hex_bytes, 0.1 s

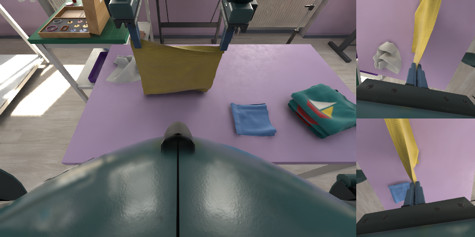R 138 251 425, 0 100 9, 0 -9 100, 2. L -119 240 420, 1 100 9, -1 9 -100, 2. Base. Head 0 57. Camera 1309, 0 84 54, 100 0 0

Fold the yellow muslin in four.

80278781B7DE801800FFF80487B8218157FF7F4FFF800800800800800
